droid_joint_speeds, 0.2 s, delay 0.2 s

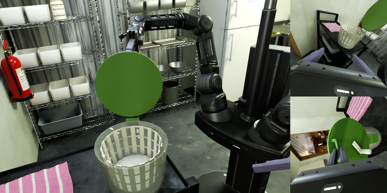R joints 0 -18 -22 97 40 67 7, 482 -311 456, 71 60 -38, -23 -32 -92, 12. L joints 96 15 68 105 33 65 77, 496 292 227, 44 -76 -48, -84 -54 9, 110. Torso joints 537. Camera 931 421 692, -52 -73 -45, -79 61 -7

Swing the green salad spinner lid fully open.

[0.01, 0.01, 0.02, -0.03, -0.03, 0.02, 0.03, 0.76, 0.00, 0.00, 0.00, 0.00, 0.00, 0.00, 0.00, 0.00, 0.000]
